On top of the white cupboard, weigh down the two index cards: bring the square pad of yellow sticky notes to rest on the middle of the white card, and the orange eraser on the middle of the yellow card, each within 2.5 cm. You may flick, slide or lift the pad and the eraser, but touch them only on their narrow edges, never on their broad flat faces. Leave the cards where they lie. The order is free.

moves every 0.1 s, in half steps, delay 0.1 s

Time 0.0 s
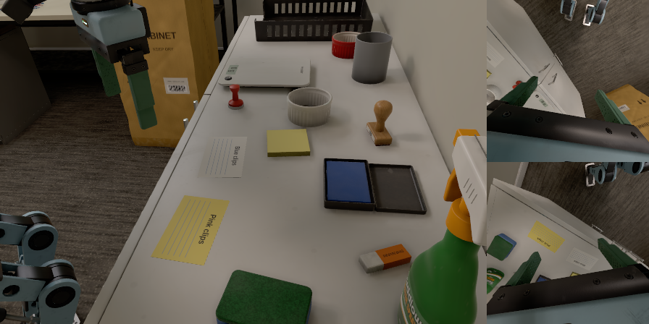C537 R456559364499600500441500581110e412495302 L422537460500600499441501581110e364498510

hold
R508502505500496500500
R519504512500492500500
R542510524500482500500
R567516539500472500496
R582520549500466500500e579506551
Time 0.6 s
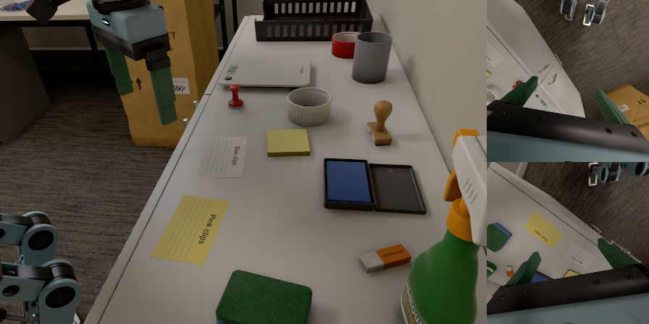C537 R465561370499600499431500572106e422497307 L422537460500600499441501581110e364498510

R589522552500462500500e572490566
R590524554501460497500e567488574
R595528558501458497500e568498578
R598534558501456497500e568508583
R598540558501458497497
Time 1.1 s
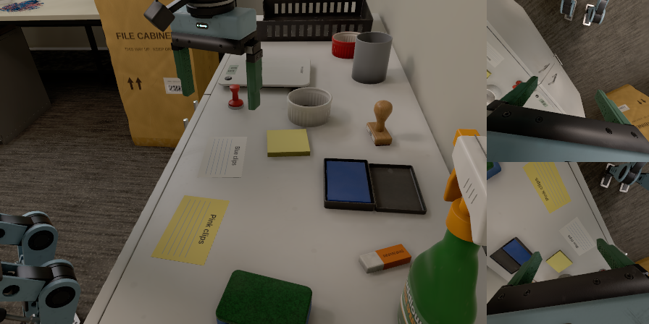C537 R487568383499600499410499544106e438496323 L422537460500600499441501581110e364498509

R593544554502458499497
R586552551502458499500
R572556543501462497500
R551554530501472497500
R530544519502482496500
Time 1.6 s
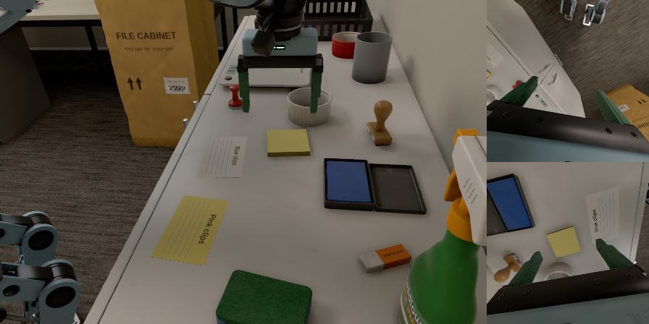C537 R511583397499600499400499507103e456507348 L422537460500600499441501581110e364498509

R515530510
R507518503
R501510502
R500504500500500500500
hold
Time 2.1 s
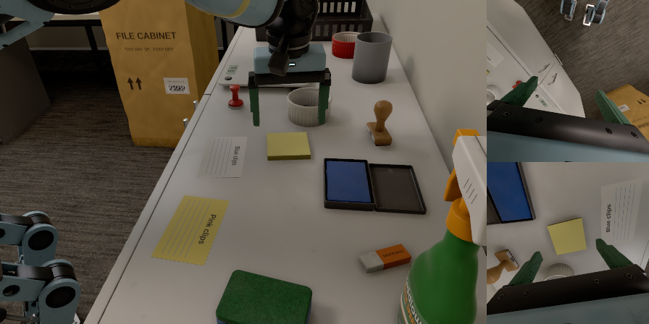C537 R513588399500600500400500503103e458509350 L422537460500600499441501581110e364498510

hold
hold
R499498491500500500497
R498498478500500500489
R496498458
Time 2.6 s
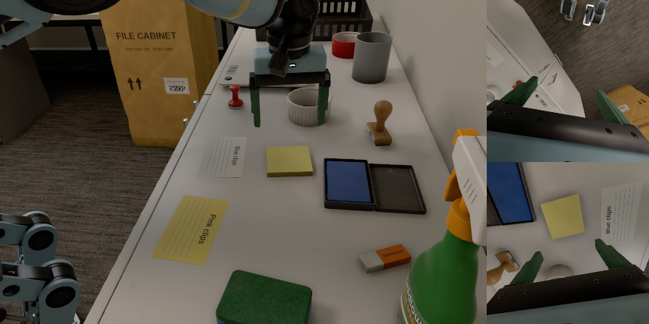C537 R512588396500600500400500503092e457509348 L422537460500600499441501581110e365498510

R494496443
R494498443
R496502454
R498506469
R499506482
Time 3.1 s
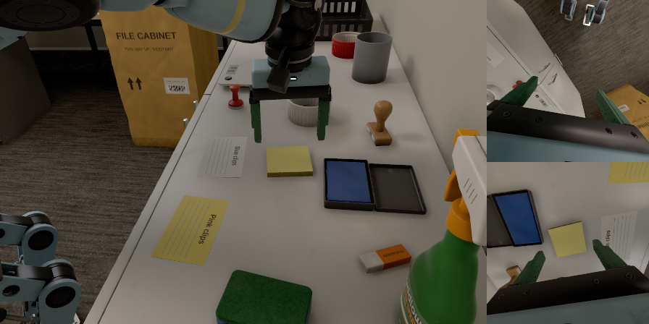C537 R511588384500600500400500503092e454510338 L422537460500600499441501581110e364498510

R499506491e500498500
R501504497
hold
hold
hold
R500506504
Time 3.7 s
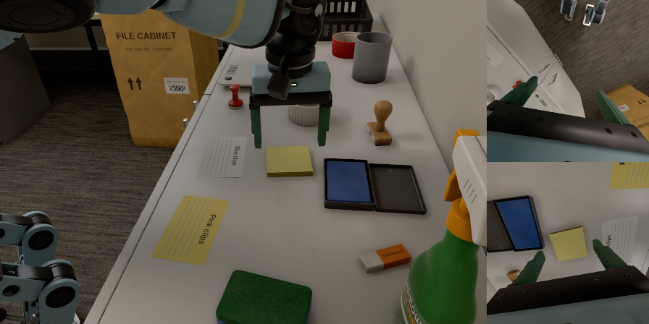C537 R511589382500600500400500503092e454510337 L422537460500600499441501581110e365498510

R499516510
R500528512500498500500
R500536512
R501536509
R500530504
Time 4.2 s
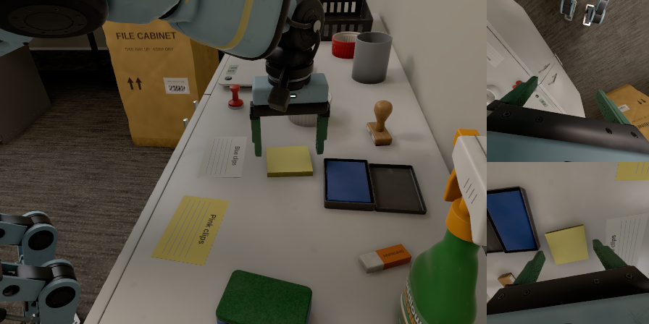C537 R511595385500600500400500502092e456512339 L422537460500600499441501581110e364498510

R500520500
R500512500
hold
hold
R500500500500500500477
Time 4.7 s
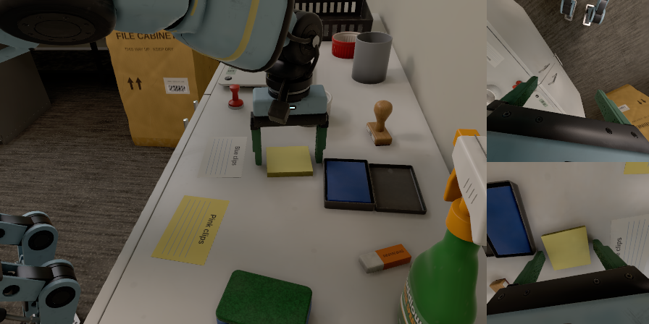C537 R511600385500600500400500502092e457514340 L422537460500600499441501581110e364498510

hold
R500500500
hold
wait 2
R496486500
R488470503
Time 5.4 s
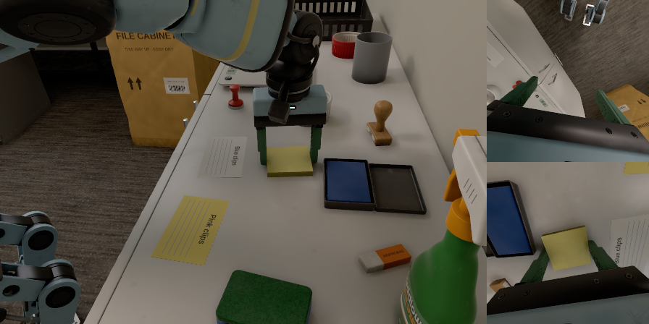C537 R511599385500600500400500502075e456513339 L422537460500600499441501581110e365498510

R464458510
R434454518
R412466524
R403488525e475470478
R416506522e481476488
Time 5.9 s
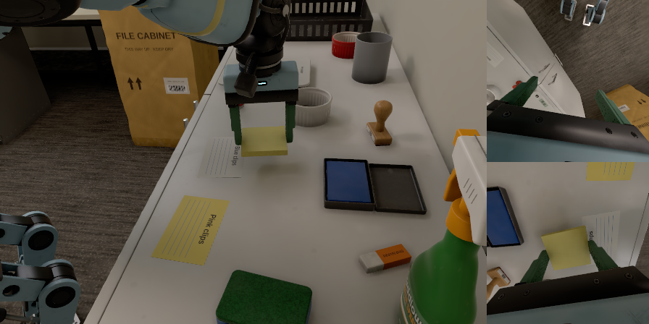C537 R498590389500600500400500502075e451507334 L422537460500600499441501581110e365498510

R439514518
R464518510
R480518505
R492512502
R498506501
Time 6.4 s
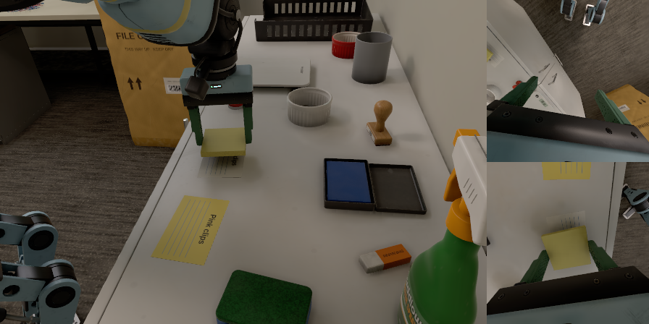C537 R483593392500600500400500502075e449504332 L422537460500600499441501581110e364498510

hold
hold
hold
R500508500
R500518500
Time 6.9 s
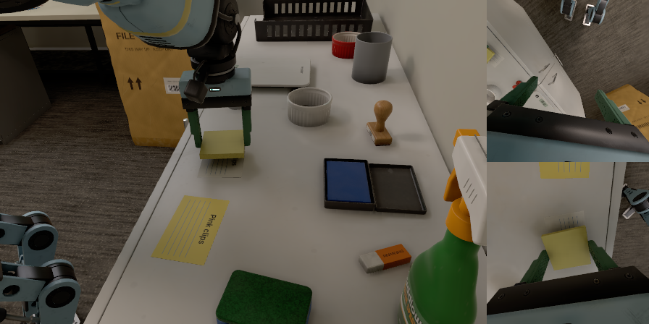C537 R483594392500600500400500502075e449504332 L422537460500600499441501581110e364498510

R500522500
R500522500
R500516500
R500508500500500500517
hold
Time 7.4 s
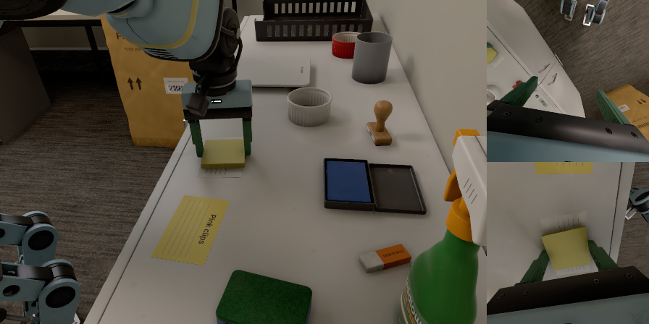C537 R483599392500600500400500502085e451506334 L422537460500600499441501581110e364498510

hold
hold
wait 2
R502488499
R504472495
R517452478493496500500
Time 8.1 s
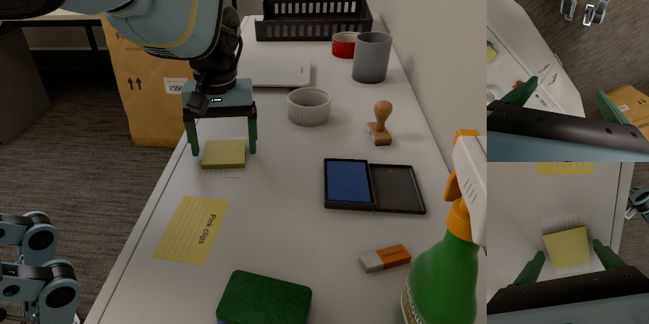C537 R483598392500600500400500502092e451506333 L422537460500600499441501581110e365498510

R535442458485492498500
R554450438477490497500
R568466422473490497500
R575476416472490496500
R577484415472488496500
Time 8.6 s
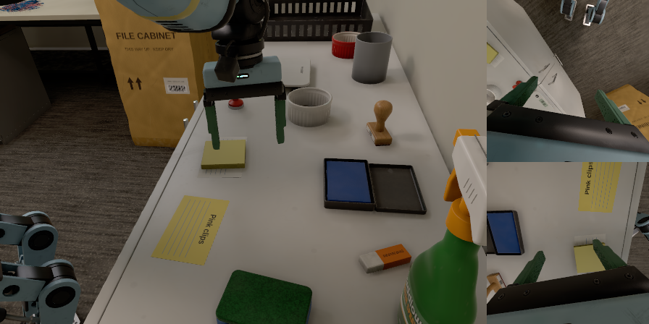C537 R497585377503598482400502494092e448503332 L422537460500600499441501581110e365498510

R577488415470488497500e513500525
R577492415470488497497e516502530
R579496414472488496497e517510529
R581500413472488496500
R575504416472488496500
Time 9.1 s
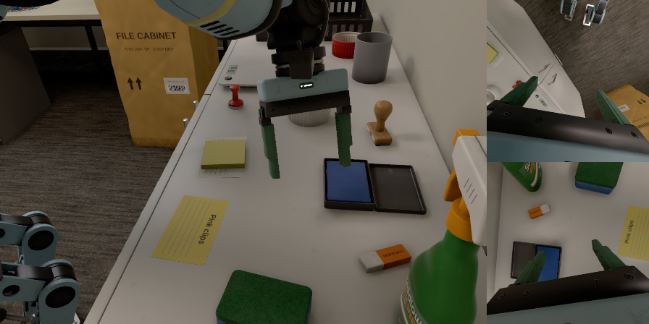C537 R520583351509589456402501482089e453505340 L422537460500600499441501581110e365498510

R572506422474488495500
R560510436479492496500
R545514455485494498500
R528516472
R515516486
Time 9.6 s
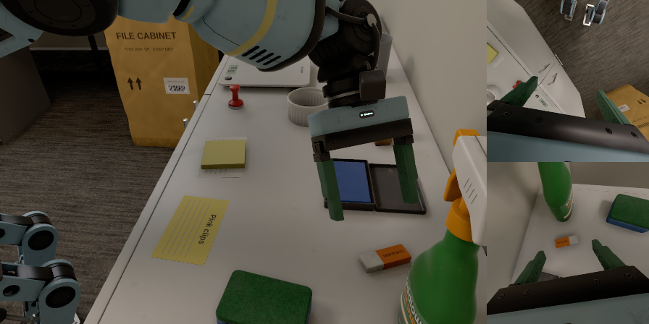C537 R535586336514581443403499475089e458513345 L422537460500600499441501581110e364498510

R508510493
R503506498
hold
hold
hold
R500508496
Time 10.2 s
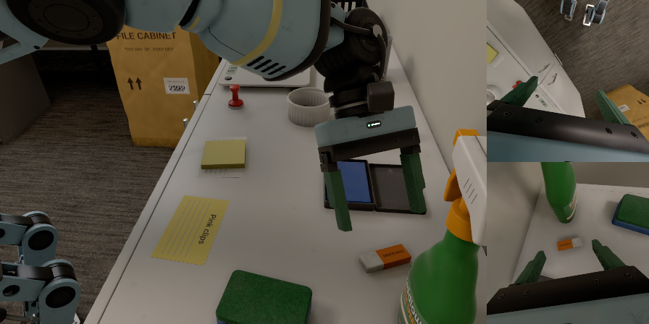C537 R536587335515581443403500475089e459515345 L422537460500600499441501581110e365498510

R502518492500498500500
R504530484
R506538478500498500495
R506536478
R506528483500500500494
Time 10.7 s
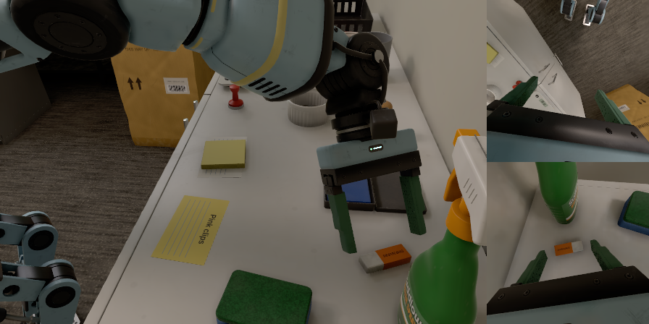C537 R537595331515581443404500473084e460519344 L422537460500600499441501581110e365498510

R503518486
R502510492
R501506497
hold
hold
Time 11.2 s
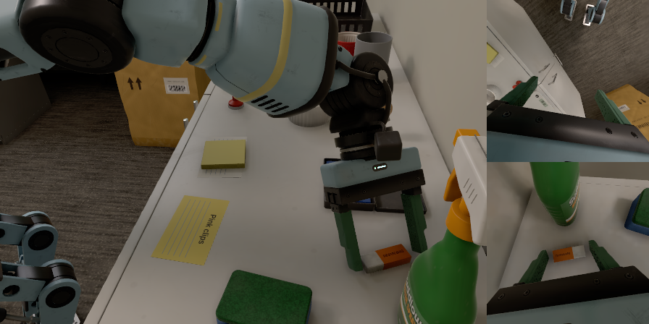C537 R537598329515581443404500474078e460522344 L422537460500600499441501581110e364498510

R500498500500500500477
hold
R500500500
hold
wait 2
R496490500
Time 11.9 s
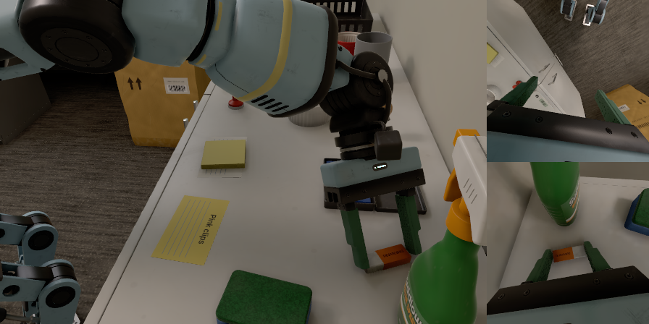C537 R537598329515581443404500474061e460522344 L422537460500600499441501581110e364498510

R486476504
R459466513
R431464520e463436461
R410470525500500500500e457434458
R399478530
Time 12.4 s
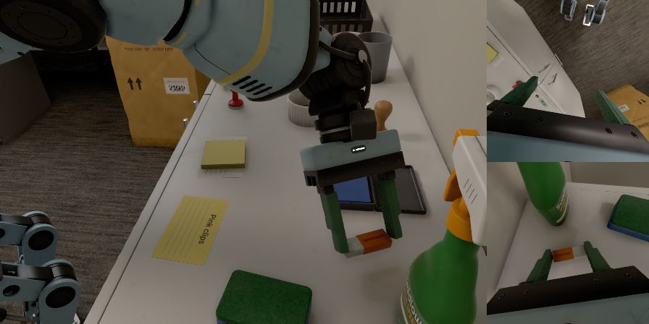C537 R526591332516581443404500473061e453509336 L422537460500600499441501581110e365498510

R395486530
R393492531
R391498532
R395502530e470468485
R399506530e474472492
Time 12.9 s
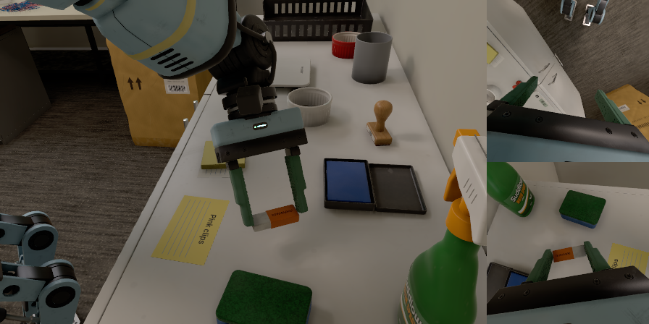C537 R497588340516581443404501473061e442498327 L422537460500600499441501581110e365498510

R404508529e481478495
R418512523e489488497
R440514517e497492502
R462516511
R478514506
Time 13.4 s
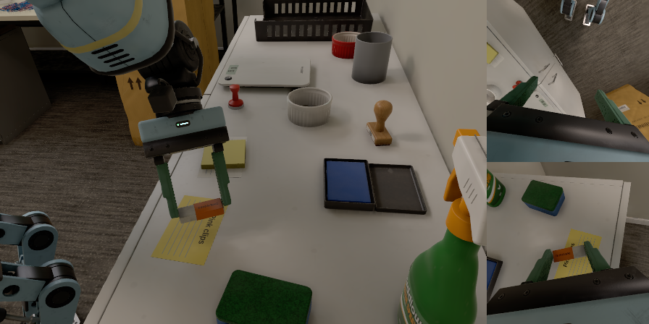C537 R476590346516581443404500473061e440495327 L422537460500600499441501581110e365498510

R490508503
R497504502
R500502500
hold
hold
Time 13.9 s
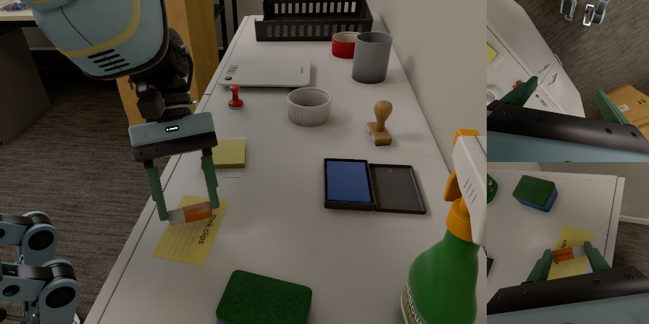C537 R474592347515581443404500474061e440495327 L422537460500600499441501581110e365498510

hold
R500508500
R498516501
R498522501
R500522500
R500514500502500499500
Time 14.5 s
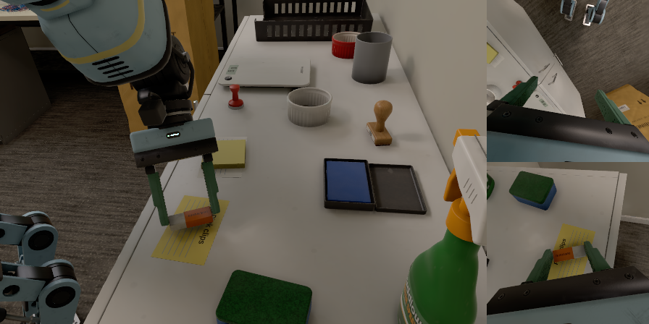C537 R473596347515581443404500474061e443498328 L422537460500600499441501581110e365498510

R500508500502500499517
hold
hold
hold
hold
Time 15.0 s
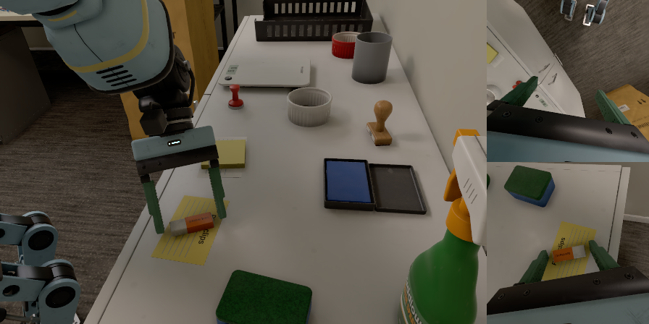C537 R474598347516581443404500474078e443498328 L422537460500600499441501581110e365498510

hold
R500490500
R500474500
R496452500
R491434501
R483422503
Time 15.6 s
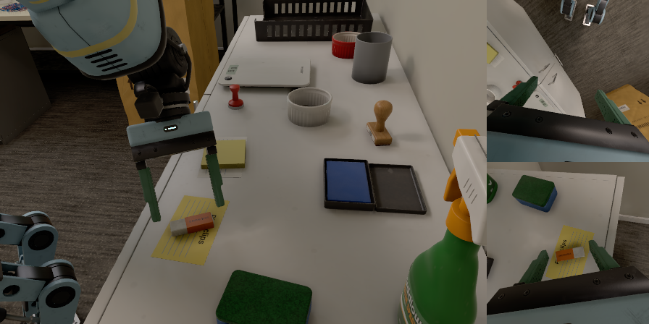C537 R473590347516581444404500473078e440495327 L422537460500600499441501581110e365498510

R474422504
R465434504e458482472
R459452506e468498470
R468470505e478496483
R479484503
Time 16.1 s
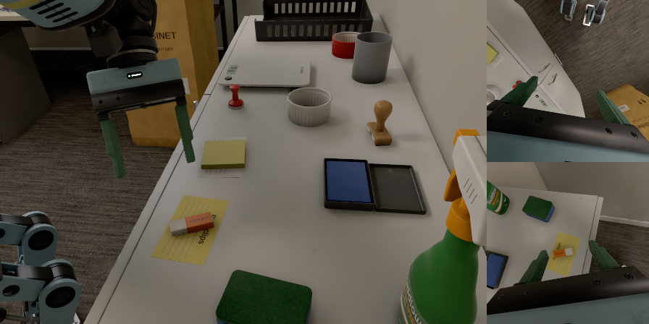C537 R464572348516581444404501473078e427488319 L422537460500600499441501581110e365498510

R488494503
R496500500
hold
hold
hold
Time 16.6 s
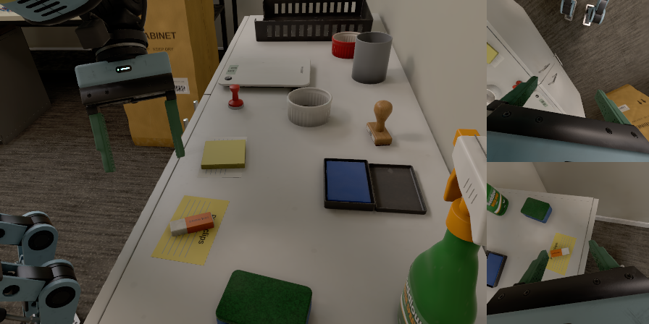C537 R462571348516581443404500474078e426487319 L422537460500600499441501581110e365498510

hold
hold
hold
hold
hold
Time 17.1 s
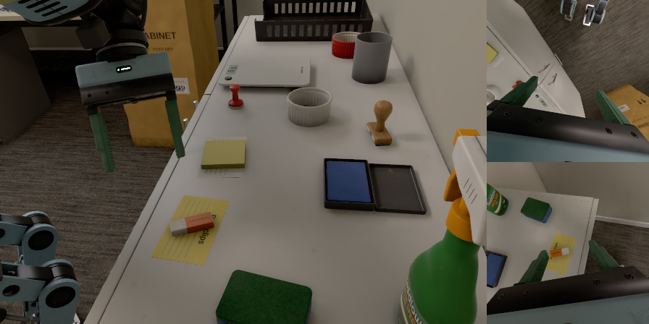C537 R462571349516581443404500474078e426487319 L422537460500600499441501581110e365498510

done
